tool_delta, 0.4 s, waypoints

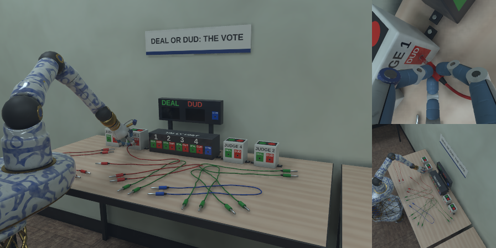R -294 439 1560, 40 74 55, -25 66 -71, 8, tips 0 -10 143, 12 5 144, -12 5 144. Base. Camera 489, 0 21 98, 100 2 0

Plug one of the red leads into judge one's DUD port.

R502500503500485513492t500506497i482494490m518494491 B500500500
